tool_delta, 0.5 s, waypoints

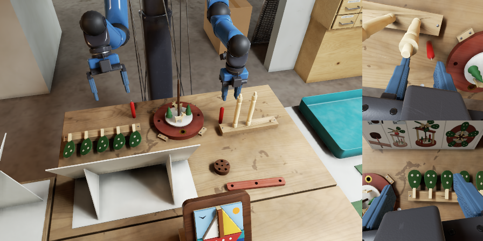R -233 596 730, 16 91 -39, -92 0 -39, 94. L 195 716 856, -1 100 0, -98 -1 -18, 40. Base. Camera 1735, 0 71 71, 100 0 0

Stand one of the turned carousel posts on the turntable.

R500500500 L542477501501500497500 B500500500
